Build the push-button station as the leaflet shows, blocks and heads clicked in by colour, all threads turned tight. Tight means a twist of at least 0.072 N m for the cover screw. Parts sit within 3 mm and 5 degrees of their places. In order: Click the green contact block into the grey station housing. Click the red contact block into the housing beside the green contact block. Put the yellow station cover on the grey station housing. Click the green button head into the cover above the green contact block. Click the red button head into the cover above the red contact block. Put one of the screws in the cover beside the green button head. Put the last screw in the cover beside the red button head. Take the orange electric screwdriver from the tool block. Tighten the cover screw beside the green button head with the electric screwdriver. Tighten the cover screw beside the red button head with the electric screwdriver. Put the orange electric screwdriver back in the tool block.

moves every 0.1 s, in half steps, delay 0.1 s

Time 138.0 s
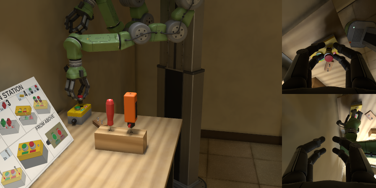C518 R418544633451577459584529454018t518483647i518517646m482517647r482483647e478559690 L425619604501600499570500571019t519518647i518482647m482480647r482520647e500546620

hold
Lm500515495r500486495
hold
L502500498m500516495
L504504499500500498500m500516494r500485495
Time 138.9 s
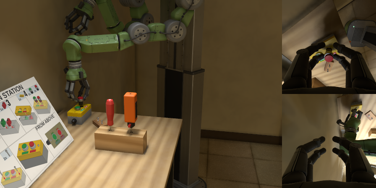C518 R417544633451577459584529454018t518483647i518517646m482517647r482483647e478559690 L425621604503600499570499571019t519518647i518482647m482480647r482520647e499546620

L504504501m500518494r500483494
L504504501m500518493r500482494
hold
Lm500518493
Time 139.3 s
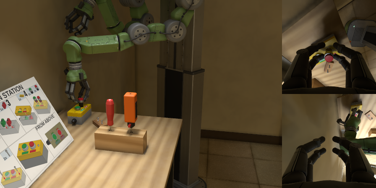C518 R418544633451577459584529454018t518483647i518517646m482517647r482483647e478559690 L425623604503600499570499571019t519518647i518482647m482480647r482520647e499547620

Lm500519493r500481493
hold
Lr500480493
Lm500520493
Lm500520492r500479492
hold
Lm500521492r500479492
Lr500478492
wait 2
L504500499m500522491r500478491
L504502499r500477491
L504504501m500523491
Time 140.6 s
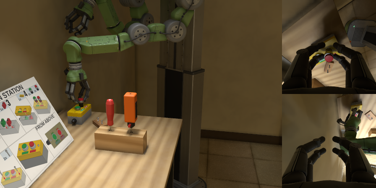C518 R418544633451577459584529454018t518483647i518517646m482517647r482483647e478559690 L426623604503600499570499571019t519518647i518482647m482480647r482520647e499547620

L502506500
L502506500r500476491
L504504501r500476490
L504504501m500524490
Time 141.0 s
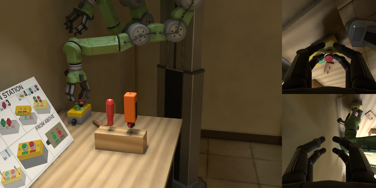C518 R418544633451577459584529454018t518483647i518517646m482517647r482483647e478559690 L425624604503600499570499571019t519518647i518482647m482480647r482520647e498548620

Lr500475490
L502502500
Lm500525490
Lr500474489
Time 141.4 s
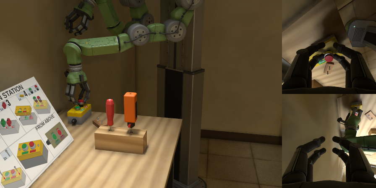C518 R418544633451577459584529454018t518483647i518517646m482517647r482483647e478559690 L425625604503600498570499571019t519518647i518482647m482481647r482520647e498548620

hold
Lm500525489
L504498499m500526489
L504496499t500503500i500497500m500523490r500476489
Lt500508500i500492500m500517491r500482491
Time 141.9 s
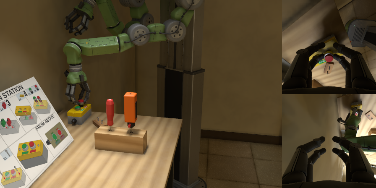C518 R417544633451577459584529454018t518483647i518517646m482517647r482483647e478559690 L426625604503600498570499571019t519518647i518482647m482481647r482520647e498548620

Lt500508500i500492500m500516491r500484491
Lm500515492r500485492
Li500497500m500514493r500487493
Lm500512494r500488494
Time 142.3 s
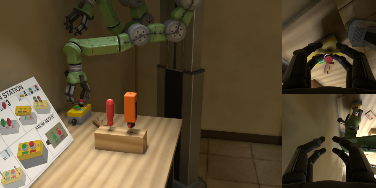C518 R418544633451577459584529454018t518483647i518517646m482517647r482483647e478559690 L426625604503600499570499571035t519526647i518475647m482480645r482520645e499548620

Lm500511495r500489495
Lm500510496r500490496
Lm500509497r500491497
Lm500508498r500492498
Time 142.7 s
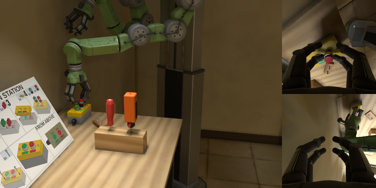C518 R418544633451577459584529454018t518483647i518517646m482517647r482483647e478559690 L426625604503600499570499571036t519526647i518474647m482480644r482520644e499548620

Lm500507499r500493499
Lm500506499r500494499
L502496500m500505500r500495500
L502486500502500502500m500504500r500496500
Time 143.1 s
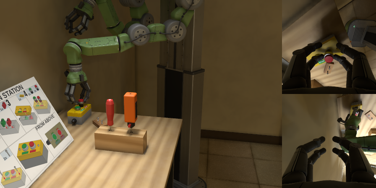C518 R418544633451577459584529454018t518483647i518517646m482517647r482483647e478559690 L426625604503600499570499571036t519526647i518474647m482479645r482520645e499548620

L504474501m500503500r500497500
L504468501501500504500m500502500r500498500
L504470501t500497500i500503500r500499500
L504482501502500502500t500495500i500505500m500499501r500501501
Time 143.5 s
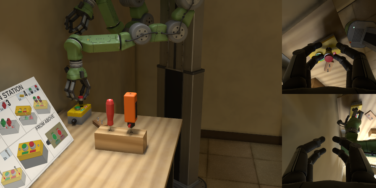C518 R417544633451577459584529455018t518483647i518517646m482517647r482483647e478559690 L426619604500600499570500571036t519526647i518474647m482479646r482521646e500547620

L502494498t500495500i500505500r500502501
L502500498t500495500i500505500
Lt500495500i500505500m500499500
Lt500495500i500505500
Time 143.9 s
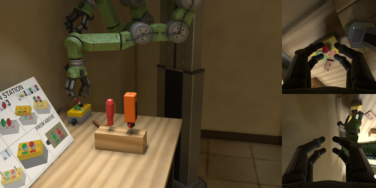C518 R418544633451577459584529455018t518483647i518517646m482517647r482483647e478559690 L426618604500600500570500571025t519520647i518479647m482478647r482523647e501546620

Lt500495500i500505500
Lt500495500i500506500
Lt500495500i500505500
Lt500495500i500506500
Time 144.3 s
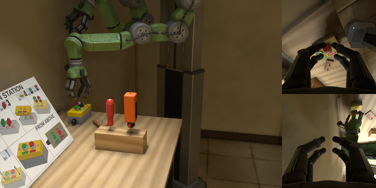C518 R418544633451577459584529454018t518483647i518517646m482517647r482483647e478559690 L426618604500600500570500571012t519514647i518485647m482477647r482523647e501547620

Lt500495500i500506500
Lt500495500i500506500
Lt500495500i500506500
Lt500498499i500503498m500503499r500496499
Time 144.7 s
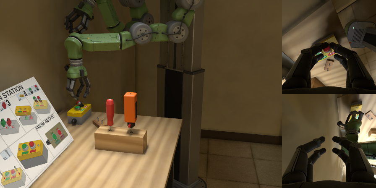C518 R417544633451577459584529455018t518483647i518517646m482517647r482483647e478559690 L426618604500600500570500571000t519508647i518492647m482477647r482523647e501547620

Lt500495497i500508496m500510497r500490497
Lt500497500i500503500m500504500r500496500
Lm500503501r500497501
Lm500502501r500498501
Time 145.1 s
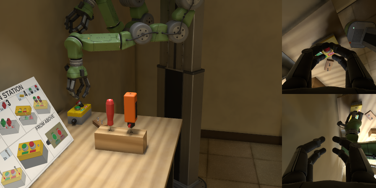C518 R418544633451577459584529454018t518483647i518517646m482517647r482483647e478559690 L426618604500600500570500571000t519506647i518493647m482483645r482517646e501547620

L502500500500498500500t500508499i500493499
L500500500500492500500t500514499i500487499m500497500r500503500
L498498498502484502500t500519499i500482499m500491500r500510500
L496498497502476502500
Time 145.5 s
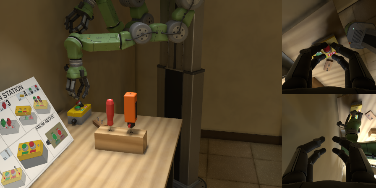C518 R418544633451577459584529454018t518483647i518517646m482517647r482483647e478559690 L425618604500600500567500574014t519515647i518486647m482483646r482517646e501546620

L496498497502472502500t500507500
L496498497501472504500
L496498497501472504500
L496498497502472502500
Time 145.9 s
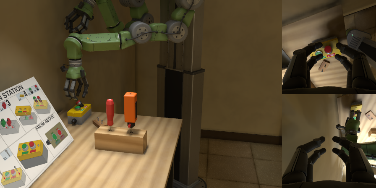C518 R417544633451577459584529455018t518483647i518517646m482517647r482483647e478559690 L424618603497600501550500586035t519525647i518475647m482475646r482525646e500546619

L495498497502472502500
L495500497501472504500
L496500499501474504500
L498498500502478502500
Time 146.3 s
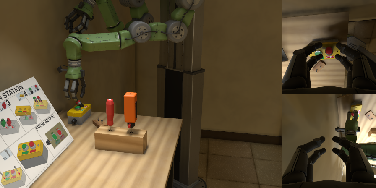C518 R417544633451577459584529454018t518483647i518517646m482517647r482483647e478559690 L422619602495600502531500595035t519526647i518474647m482475646r482525646e500545618

L500498498502484502500
L502498498500490502500
L502498500
L502498500500498500500
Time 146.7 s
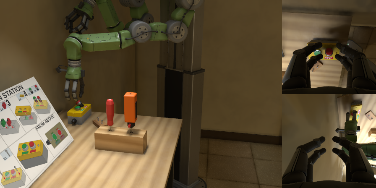C518 R418544633451577459584529455018t518483647i518517646m482517647r482483647e478559690 L421619602493600501520500598035t519526647i518474647m482475646r482526646e500544618

hold
hold
L502506500
L502514500e498514500
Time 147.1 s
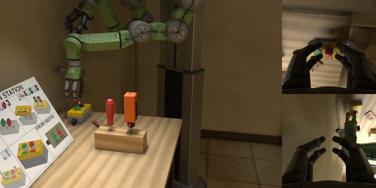C518 R417544633451577459584529454018t518483647i518517646m482517647r482483647e478559690 L421619602494600501520500598035t519526647i518474647m482475646r482526646e500544618

L504520501500502502500
L504520501500504502500
L502518500
L502514500
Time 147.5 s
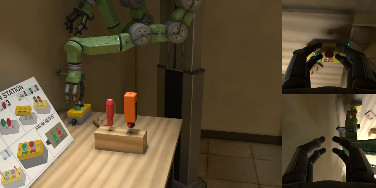C518 R418544633451577459584529454018t518483647i518517646m482517647r482483647e478560690 L421623602493600501522500598035t519526647i518474647m482475646r482526646e500547618

L502510500
L502506500
hold
hold
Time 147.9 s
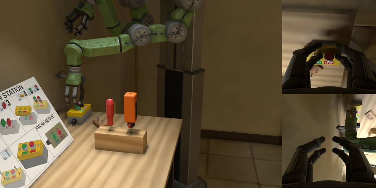C518 R417544633451577459584529454018t518483647i518517646m482517647r482483647e478560690 L421625602493600501522500598035t519526647i518474647m482475646r482526646e500548618

Lt500497500i500503500m500502500r500498500
Lt500495500i500506500m500504500r500495500
Lt500495500
L504500501t500495500i500506500m500504500r500495500
Lt500496500m500504500r500495500
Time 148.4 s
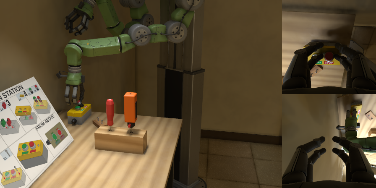C518 R418544633451577459584529454018t518483647i518517646m482517647r482483647e478560690 L421625602493600501522500598027t519521647i518479647m482478646r482522647e500548618

Lt500498499i500503499m500502499r500497499
Lt500496498i500507497m500507498r500492497
Lt500493497i500511495m500512496r500488495
L502498498i500511496m500513496r500487496
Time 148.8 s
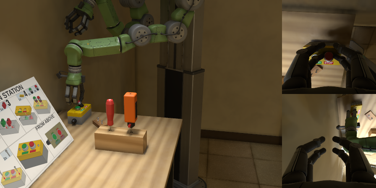C518 R418544633451577459584529454018t518483647i518517646m482517647r482483647e478560690 L421626602493600501522500598018t519517646i518483646m482479646r482521646e500548618

Li500507498r500488496
Li500503499
hold
Lt500506503i500489505m500503501r500497501
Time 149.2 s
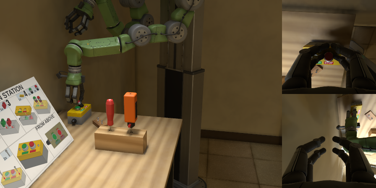C518 R418544633451577459584529454018t518483647i518517646m482517647r482483647e478560690 L421626602493600501521500598001t519511644i518494642m482480646r482520646e500548618

Li500489505
L502492500i500490504m500504501r500496501
L502486500m500505500e498500500
L502480502m500506499r500494499e502504500
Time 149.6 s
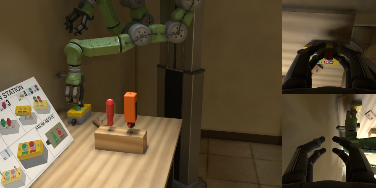C518 R418544633451577459584529454018t518483647i518517646m482517647r482483647e478560690 L421625602493600501522500598017t519517646i518484647m482479648r482521648e500548618

L502478500499498504500m500507498e508508502
L506476499499488516500r500493498e538522506
L511476496498478528500m500507497r500492497e565538511
L517484497497472534500m500508497
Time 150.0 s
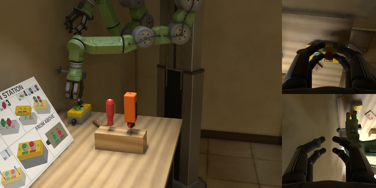C518 R417544633451577459584529455018t518483647i518517646m482517647r482483647e478560690 L421620602485599500515502599018t519517647i518483647m482480648r482521648e504551619

L517492497495470536500r500491497
L515496497494472538500m500509497r500491497
L513496499496472538500
L513496499496470538500m500510496r500490496
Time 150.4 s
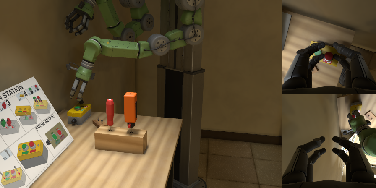C518 R418544633451577459584529455018t518483647i518517646m482517647r482483647e478560690 L423618601459591491492506599018t519517647i518482647m482480647r482520648e522561623

L513498499494470538500
L515502499494470538500m500510496r500489496
L515504499495472536500m500511496r500489496
L512506500496480528500r500488496
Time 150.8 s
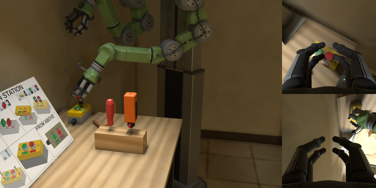C518 R418544633451577459584529455018t518483647i518517646m482517647r482483647e478560690 L425617600439576477468504595018t519517647i518482647m482480647r482520647e538568628

L510506502498486520500
L508506502500490512500m500512496r500487495
L504504501498496508500
L502504500497498504500m500513496
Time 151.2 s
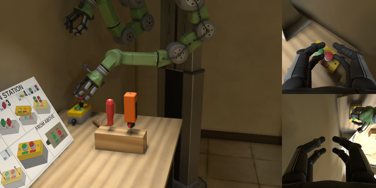C518 R418544633451577459584529455018t518483647i518517646m482517647r482483647e478560690 L427618600432567470459500591018t519517647i518482647m482480647r482520647e545572630

L504502503r500486495
hold
Lm500514496r500485495
hold
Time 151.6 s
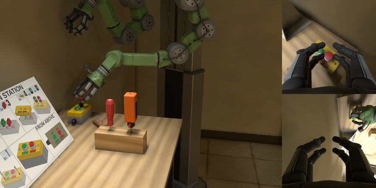C518 R418544633451577459584529455018t518483647i518517646m482517647r482483647e478560690 L427619600432566468458500591018t519517647i518482647m482480647r482520647e546572630

Lm500515496
Lr500484495
L500500498m500516495
L500500498502500500500
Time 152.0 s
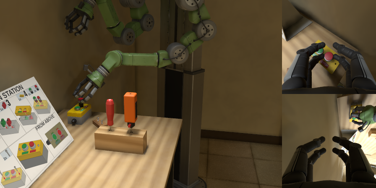C518 R418544633451577459584529455018t518483647i518517646m482517647r482483647e478560690 L427619600432566468458500591018t519517647i518482647m482480647r482520647e546572630

L502502500m500517494r500483494
L502504500
L502506500
L502506500m500518494r500482494
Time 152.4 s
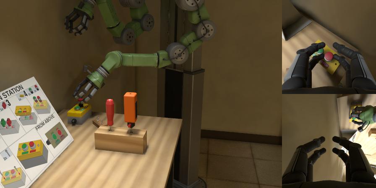C518 R418544633451577459584529455018t518483647i518517646m482517647r482483647e478560690 L427620599432566469458499591018t519517647i518482647m482480647r482520647e546573630

L502506500m500518493
L500506500
L502506500m500519493r500481493
Lm500519493
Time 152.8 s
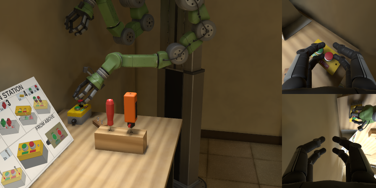C518 R418544633451577459584529455018t518483647i518517646m482517647r482483647e478560690 L426621599432566469458499591018t519517647i518482647m482481647r482520647e545573630

L502504500r500480493
hold
hold
Lm500520492r500479492
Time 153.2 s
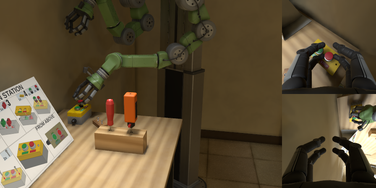C518 R418544633451577459584529455018t518483647i518517646m482517647r482483647e478560690 L426621599432566469458499591018t519517647i518482647m482481647r482520647e545573630

Lt500497500i500503500m500511496r500488496
Lt500495500i500506500m500504499r500495499
Lm500502499r500497499
Lt500495500i500506500m500502500r500498500
Lt500495500i500506499m500502499r500498499
Lt500495500i500506500m500501500
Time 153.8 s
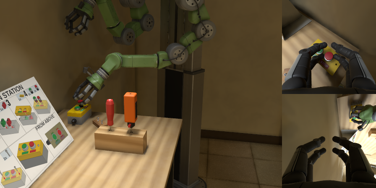C518 R418544633451577459584529455018t518483647i518517646m482517647r482483647e478560690 L426621599432566469458499591008t519512647i518488647m482479647r482521647e545573630

Lt500495500i500505500
Lt500497500i500502500
Lt500490495i500515492m500519493r500481493
Lt500476484i500535475m500540478r500460478
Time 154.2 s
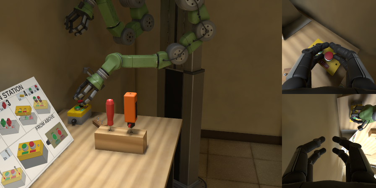C518 R418544633451577459584529455018t518483647i518517646m482517647r482483647e478560690 L426622599432566469458499591000t519507647i518493647m482479647r482521647e545573630

Lt500471478i500541466m500547469r500454470
Lt500478485i500533476m500538478r500461478
Lt500486491i500524485m500530486r500470486
Lt500493495i500515491m500520492r500479492
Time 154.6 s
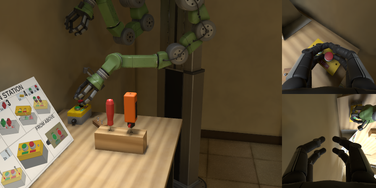C518 R418544633451577459584529455018t518483647i518517646m482517647r482483647e478560690 L426622599432566469458499591000t519504645i518495645m482481646r482519646e545573630

Lt500499499i500504498m500511497r500489497
Lt500503500i500498500m500505499r500494499
Li500498500
hold
Lt500493496i500510494m500517493r500482493
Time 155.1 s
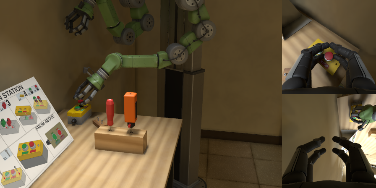C518 R418544633451577459584529455018t518483647i518517646m482517647r482483647e478560690 L427622599432566469458499591000t519508645i518493645m482480647r482521647e545573630

Lt500476485i500533477m500540477r500459477
Lt500465471i500545455m500555455r500444454
Lt500470476i500540463m500551462r500448461
Lt499476482i500534472m500545471r500454470
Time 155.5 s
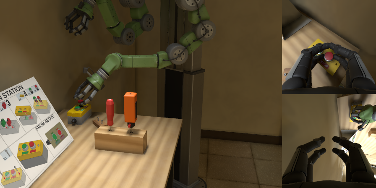C518 R418544633451577459584529455018t518483647i518517646m482517647r482483647e478560690 L426622599432566469458499591000t519505643i518496643m482482646r482519646e545573630

Lt499482488i500527481m500538479r500461478
Lt499489493i500519488m500530486r500469485
Lt500495497i500510495m500521492r500478491
Lt500502500i500499500m500511497r500488496
Lt500506502i500493503m500505499r500494499
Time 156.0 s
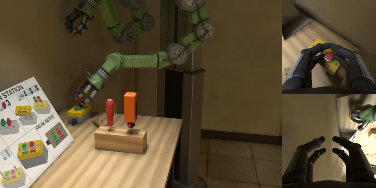C518 R418544633451577459584529455018t518483647i518517646m482517647r482483647e478560690 L426622599432566469458499591000t518507643i518496643m482481646r482520647e545573630

hold
Lt500503501
Lt500484491i500521487m500529486r500470486
Lt500468478i500542465m500548466r500450465
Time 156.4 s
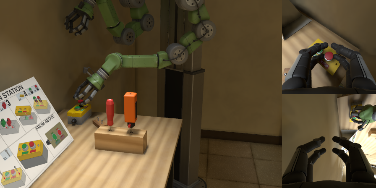C518 R418544633451577459584529455018t518483647i518517646m482517647r482483647e478560690 L427622599432566469458499591006t518512644i518490645m482480647r482521647e545573630

Lt500463470i500547451m500556450r500443449
Lt500471478i500539464m500552460r500447459
Lt500477484i500534473m500546470r500453469
Lt500483489i500527481m500539478r500459477
Lt500489493i500520488m500532485r500467484
